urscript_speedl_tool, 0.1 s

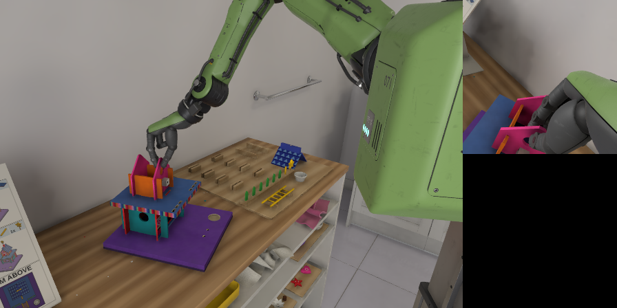R -167 355 767, -10 99 -12, -96 -6 28, 0, tips 15 39 124, 23 53 125, 6 53 126, -10 43 56. Base. Camera 1439, 1 39 92, 100 -3 0

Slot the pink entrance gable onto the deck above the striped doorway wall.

speedl(in_tool([0.000, 0.000, 0.000, 0.00, 0.00, 0.00]), a=5)
rq_move(255)
set_thumb([-0.010, -0.060, 0.010])
set_index([0.010, 0.040, 0.010])
set_middle([0.008, 0.020, 0.000])
set_ring([0.000, -0.011, 0.000])
set_base([0.000, 0.000, 0.00])
